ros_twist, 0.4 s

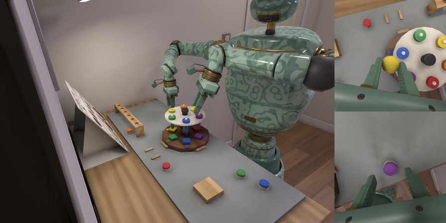R 321 -386 70, -1 0 -100, -42 -91 1, 54. L 478 -74 212, 30 -25 -92, -65 -76 -1, 30. Base. Camera 1019 376 550, -59 -67 -45, -73 68 -5

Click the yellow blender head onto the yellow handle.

right_twist: {linear: {x: 0.000, y: 0.000, z: 0.000}, angular: {x: 0.00, y: 0.00, z: 0.00}}
right_gripper: {position: 0.054}
left_twist: {linear: {x: -0.033, y: -0.230, z: 0.000}, angular: {x: -0.01, y: -0.01, z: -0.34}}
left_gripper: {position: 0.020}
cmd_vel: {linear: {x: 0.000, y: 0.000}, angular: {z: 0.000}}
